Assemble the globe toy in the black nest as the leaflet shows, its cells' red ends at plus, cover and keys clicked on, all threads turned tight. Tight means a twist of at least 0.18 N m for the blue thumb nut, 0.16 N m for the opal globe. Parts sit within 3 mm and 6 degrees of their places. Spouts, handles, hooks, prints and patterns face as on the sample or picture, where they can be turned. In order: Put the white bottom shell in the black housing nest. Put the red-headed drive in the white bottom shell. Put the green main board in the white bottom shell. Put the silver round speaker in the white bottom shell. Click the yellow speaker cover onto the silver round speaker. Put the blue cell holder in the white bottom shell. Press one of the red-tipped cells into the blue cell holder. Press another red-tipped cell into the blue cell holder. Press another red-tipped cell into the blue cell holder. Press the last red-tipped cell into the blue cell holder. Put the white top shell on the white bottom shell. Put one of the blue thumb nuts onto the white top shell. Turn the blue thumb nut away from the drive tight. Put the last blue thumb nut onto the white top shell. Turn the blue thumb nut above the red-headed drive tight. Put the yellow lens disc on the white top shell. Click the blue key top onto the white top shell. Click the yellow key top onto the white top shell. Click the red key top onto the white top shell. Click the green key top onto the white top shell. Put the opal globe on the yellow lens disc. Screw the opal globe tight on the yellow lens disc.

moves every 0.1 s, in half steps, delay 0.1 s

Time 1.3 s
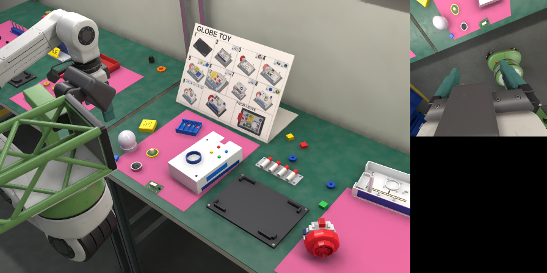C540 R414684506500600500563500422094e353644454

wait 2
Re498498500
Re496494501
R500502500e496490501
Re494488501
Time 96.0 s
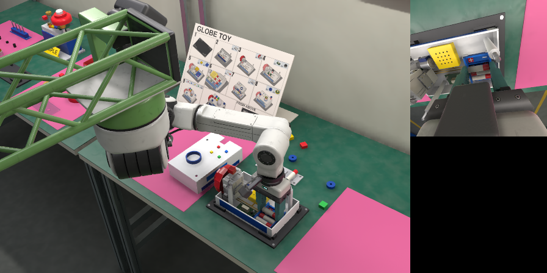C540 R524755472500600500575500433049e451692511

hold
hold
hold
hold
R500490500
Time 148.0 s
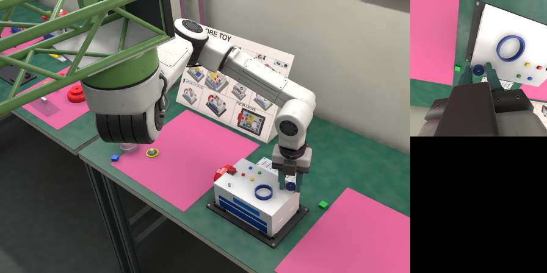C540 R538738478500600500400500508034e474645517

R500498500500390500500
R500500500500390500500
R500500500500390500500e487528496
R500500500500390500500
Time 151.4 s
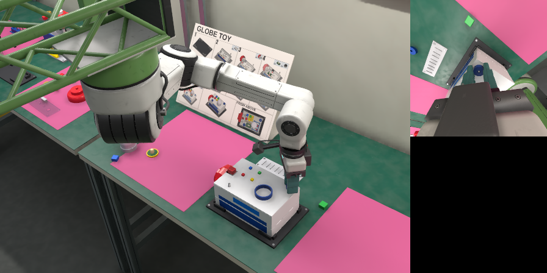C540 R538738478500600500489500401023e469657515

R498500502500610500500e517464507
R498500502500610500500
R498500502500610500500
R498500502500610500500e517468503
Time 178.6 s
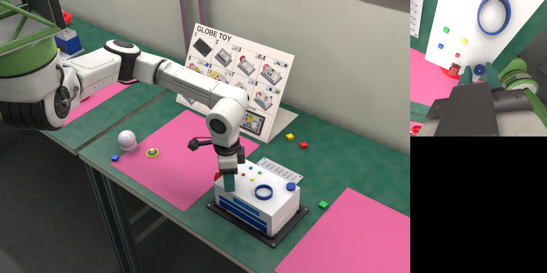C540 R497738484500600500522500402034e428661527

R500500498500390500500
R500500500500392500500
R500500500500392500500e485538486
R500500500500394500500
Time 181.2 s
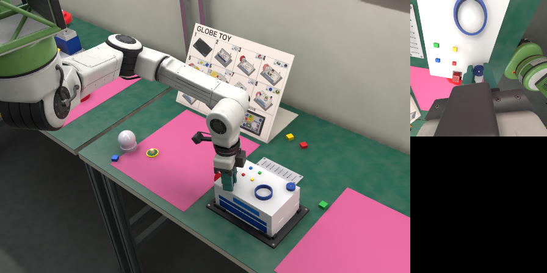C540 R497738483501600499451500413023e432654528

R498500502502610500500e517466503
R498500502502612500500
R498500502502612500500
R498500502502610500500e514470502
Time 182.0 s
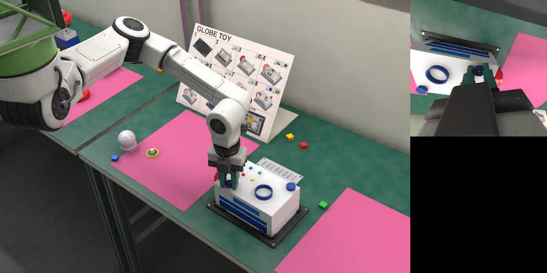C540 R497738483500600499409500541023e437644528

R500500502502610498500
R500500502500610498500e512478498
R500500502500606500500
R500500502500584500500
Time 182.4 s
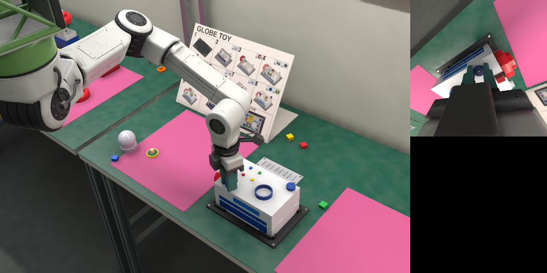C540 R497738483500600500465500594023e440639528

R502500502500556500511
R502500500500530500500
hold
hold
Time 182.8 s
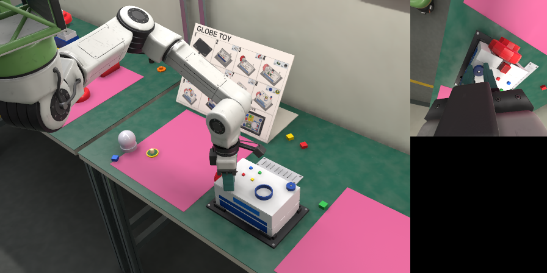C540 R497738483500600500511500599025e441638528

R500498500
hold
R498500500500496500500
R500500500500478500500
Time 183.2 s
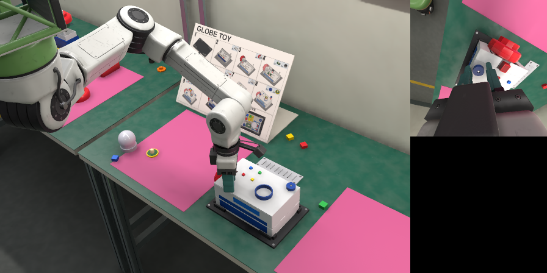C540 R497738483500600500510500599034e441638528

R500500498500454500500e498504500
R500498500500424500500
R500500500500402500500
R500500500500392500500e490518502
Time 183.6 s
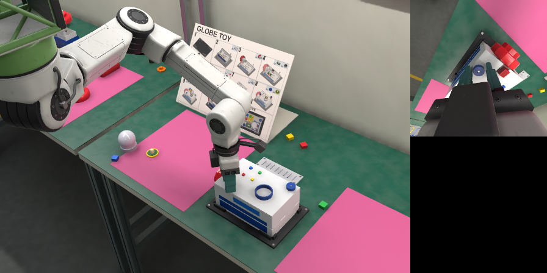C540 R497738483500600500470500595034e440640528

R500500500500390500500
R502498500502390500500
R500500500500390500500e488518502
R500500498500390500500
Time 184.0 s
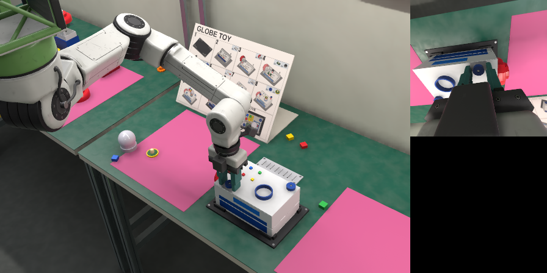C540 R497738483500600500411500546034e437644528

R498498500500390500500
R500500500500390500500e486524500
R500500500500390500500
R500500500500390500500
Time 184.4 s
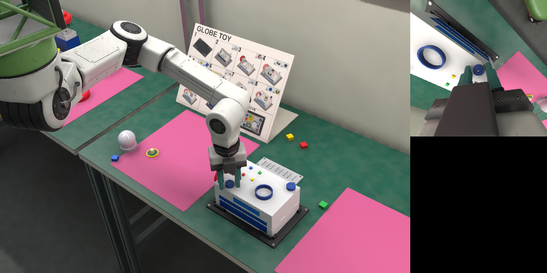C540 R497738483500600500405500469034e434649528

R500498500500390500500e486526498
R500500500500390500500
R500500500500390500500
R498500500500390500500e485532495
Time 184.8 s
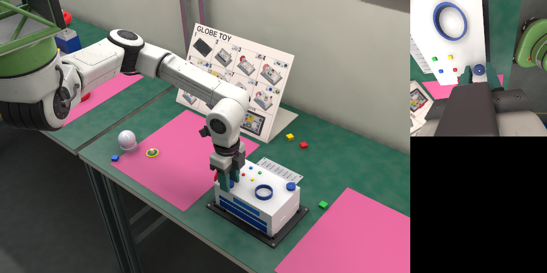C540 R497738483501600500447500415034e432654528

R500498498500390500500
R500498498500390500500e486532492
R500500498500390500500
R500500500500390500500e484536491
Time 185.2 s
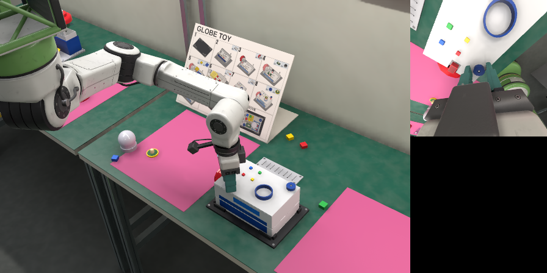C540 R497738483500600500523500403034e429661527

R498500500500390500500
R500498500500390500500e483538487
R500500500500396500500
R500500500500418500500
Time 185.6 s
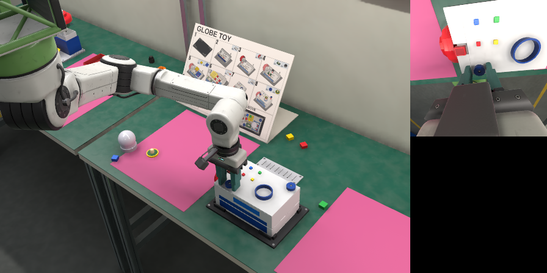C540 R497738483500600500590500457034e425671523

R500500500500444500478e492520491
R500500498500470498500
hold
hold
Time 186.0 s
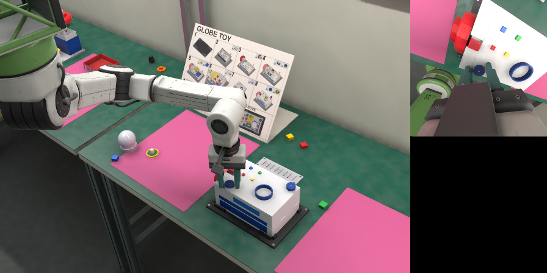C540 R497738483501600500600499490033e424674522

hold
hold
hold
hold
R500498500500522502500
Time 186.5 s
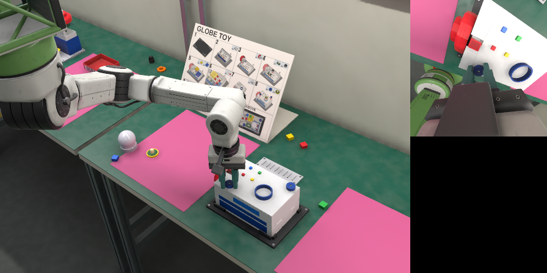C540 R497738483501600500600499491023e423674522

R500498500500548502500
R500498500500576500500e513466516
R500498500500596500500
R500498500502608500500
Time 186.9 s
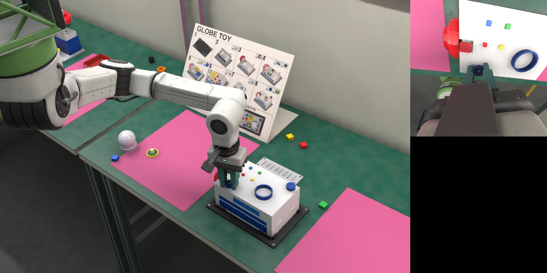C540 R497738483501600500588499453023e425671523

R500498500502610500500e519456513
R500498502502610500500
R500498502502610500500
R498498500502610500500e518462509
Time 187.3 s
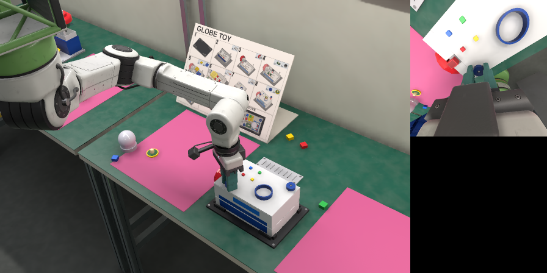C540 R497738483501600499519499402023e429661527

R498498500502610500500
R500498500502610500500
R500498502502610500500e519464505
R500498502502610500500
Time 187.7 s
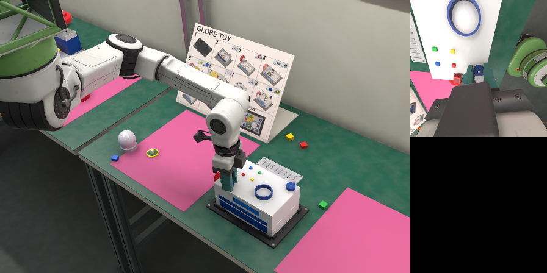C540 R497738483500600499452500412023e431655528

R498498502502610500500
R500498502502612500500e516470501
R500498502502612500500
R500498502502610498500e514468502
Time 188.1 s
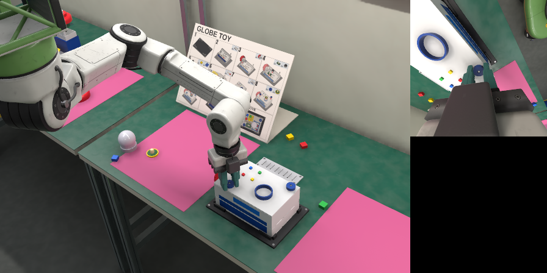C540 R497738483500600499401500483023e436648528

R500498502502610498500
R500498502502610498500
R500498502502610498500e512472500
R500498500502610498500
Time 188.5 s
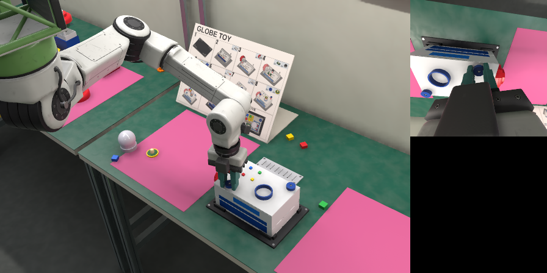C540 R497738483500600499413500550023e438644528

R500498500502610498500
R500498500502610500500
R500498500500606500500e512478498
R500498502500586500500
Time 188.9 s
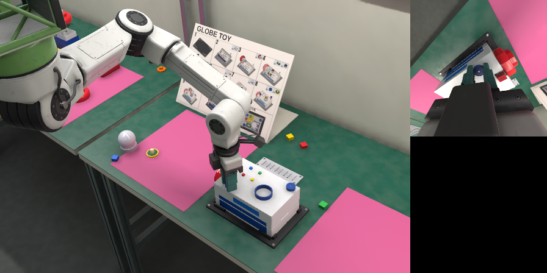C540 R497738483500600500473500596023e440640528

R500498502500560500500
R498498500500534500500
R498498500
hold
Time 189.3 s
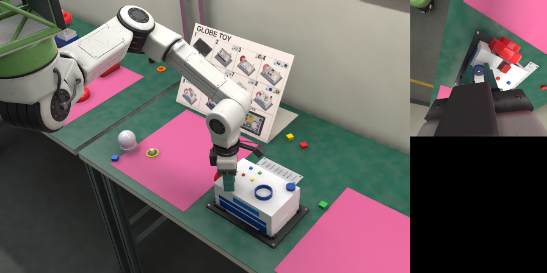C540 R497738483501600500509500600024e441637528

hold
R498498500502502500510
hold
hold
hold
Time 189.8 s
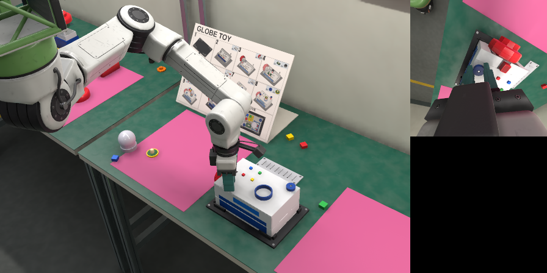C540 R497738483501600500509500600025e441637528

hold
hold
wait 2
Re492514501
Re476542504
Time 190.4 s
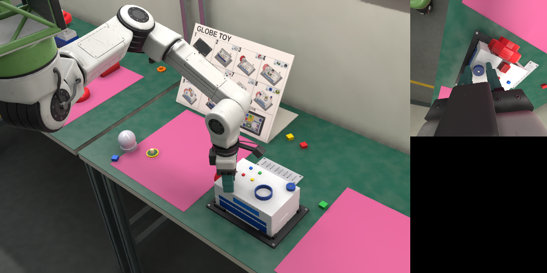C540 R497738483501600500510500599034e441637528

R500500500e466562504
Re462566503
Re463566498
Re464572492
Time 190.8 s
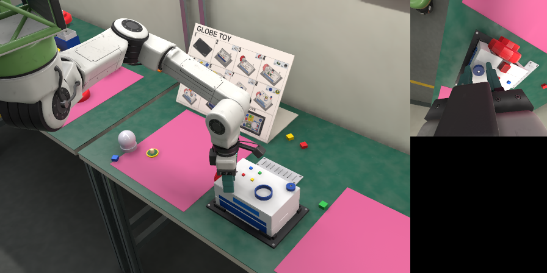C540 R497738483501600500510500599034e433651528

Re465574488
Re469572483
Re477554486
hold
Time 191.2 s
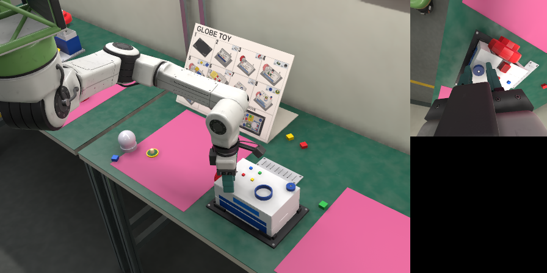C540 R497738483501600500510500599034e428663526

hold
hold
R498482500
R493464507500496500494
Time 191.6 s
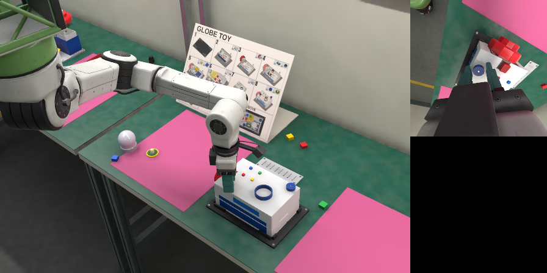C540 R497738483501600500510500599034e427665526

R473454529500484500500
R449456554500472500500
R428468574498460500500
R414482586498454500500
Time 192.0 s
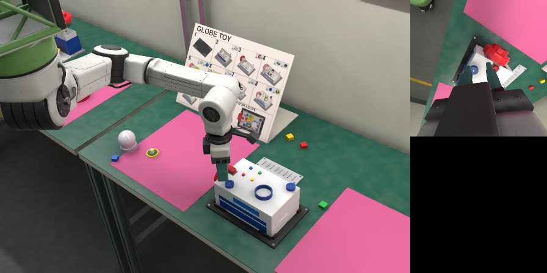C540 R489729491501600500496500600029e413661530

R409498593500452502500
R409512593500452502500
R412530591500452502500
R414544588500452500500
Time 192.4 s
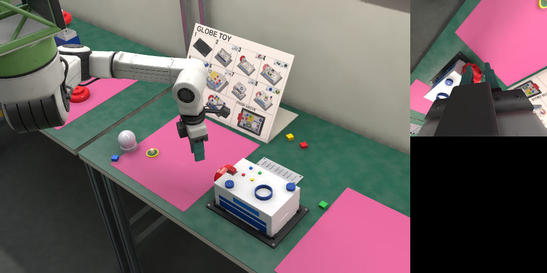C540 R471730510500600500462500592028e388661528

R416550586500454500500
R414552586500454500500
R416552586500454500500
R416552586500454500500
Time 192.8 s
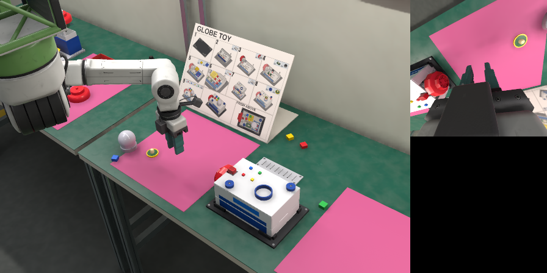C540 R453740529501600500433501574028e370665521

R418550586502456502500
R422548579502458502500
R443544559500468500500
R464538537500480500500
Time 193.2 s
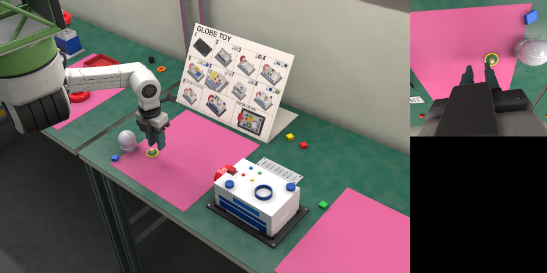C540 R438750544500600500415500553028e364668516

R485524517
hold
hold
hold
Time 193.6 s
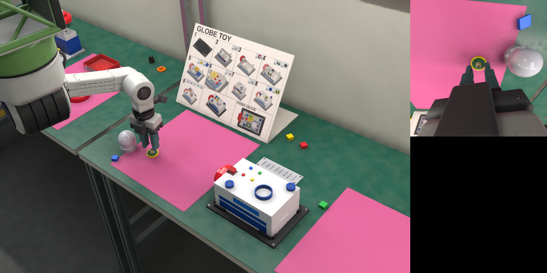C540 R433755549500600500411500545028e363671514

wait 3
R500506500
R500512500
R500520498
R500520498
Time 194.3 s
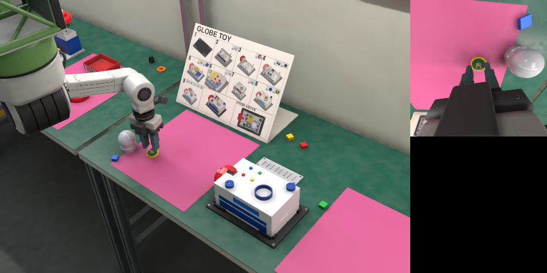C540 R433756549500600500411500545028e363672514

R500514500
hold
hold
R500500498500500500482
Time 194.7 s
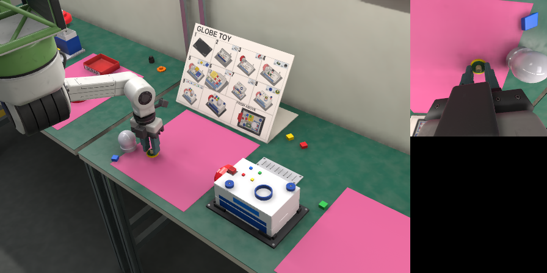C540 R433759549500600500411500545028e364673514

hold
hold
hold
hold
hold
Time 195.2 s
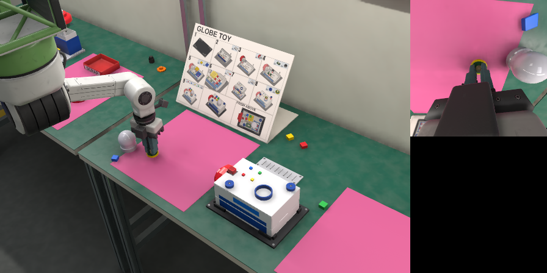C540 R433760549500600500411500545013e364673514

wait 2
R504482497500498500500
R511466492
R532454474500494500500
R556452451500490500500
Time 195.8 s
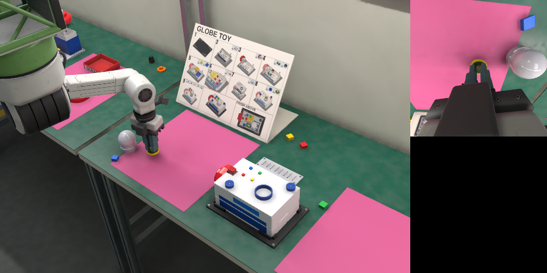C540 R436754546500600500410500543013e364671515

R576450434500488500500
R583446429500486500500
R586444426500484500500
R588444424500484500500e564498527
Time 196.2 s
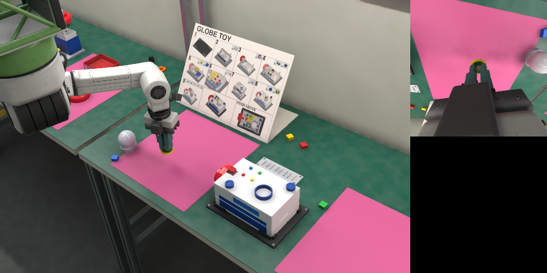C540 R453743532500600500406500534013e372671519

R588446424500486500500e574498528
R586446424500486500500e581500524
R588452424500484500500e589506519
R590456423500484500500e598506515
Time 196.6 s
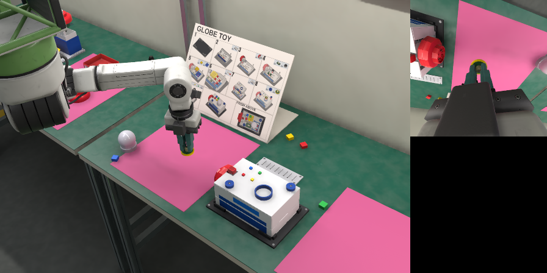C540 R471732516500600501403500524013e389671524

R592464421498484500500e607508510
R593470419498484500500
R595476418500482500500
R595482418500482498500
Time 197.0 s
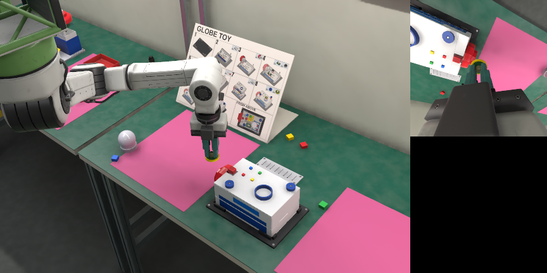C540 R491725499499600500401499512013e412673524

R595492418500484498500
R595502418500484500500
R591514419500484500500
R585522426500486498500
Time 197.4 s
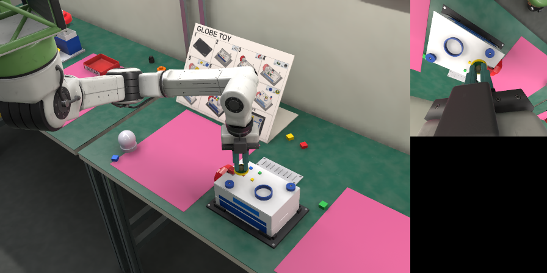C540 R510725482499600500400499500013e436675517

R562530447502490498500
R537534467502494498500e536506475
R516522487500496498500
hold
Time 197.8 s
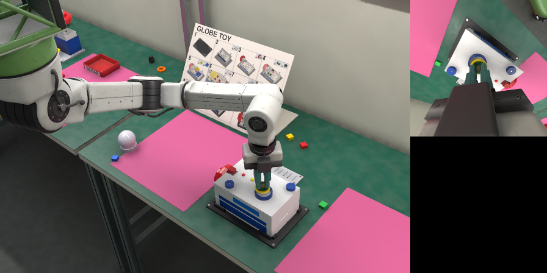C540 R519731474500600500400500494013e446677511

R500500500
hold
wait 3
R500508502
R500518502
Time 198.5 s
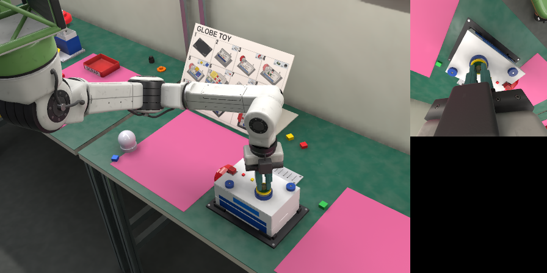C540 R520732474500600500400500494013e446677511

R500522500
R500520500
R500512500
hold
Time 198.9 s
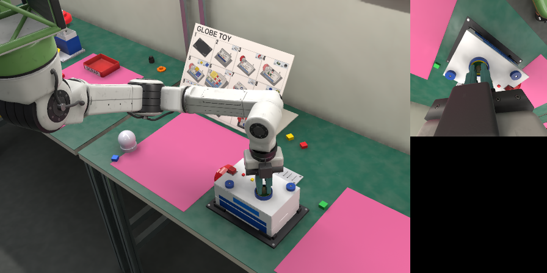C540 R520736474500600500400500494013e445678510

hold
R500500500500500502509
hold
hold
hold
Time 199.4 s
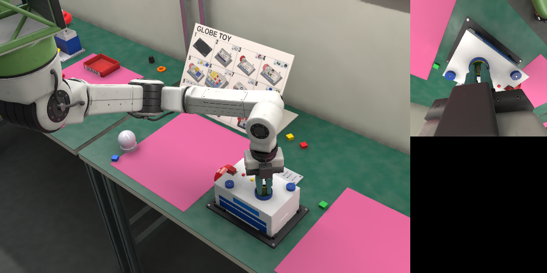C540 R520736474500600500400500494013e445678510

hold
hold
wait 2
R494484501500500500512
R485466507
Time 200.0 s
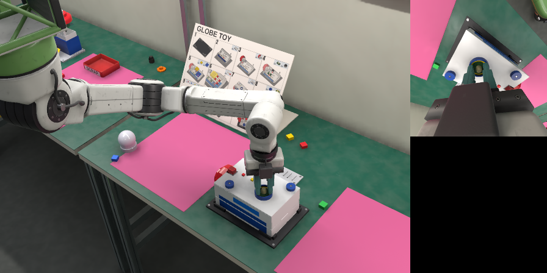C540 R520736474500600500400500494022e445678510

R458458526500504498500
R428464543500506500500
R404472557500508500500
R393482563500510500500e386492542
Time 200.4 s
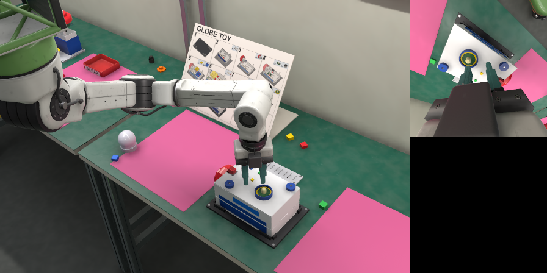C540 R511729479500600500400500496034e437677515

R386492567500510502500
R384500567500508502500
R384510567500508502500
R386518567500510502500
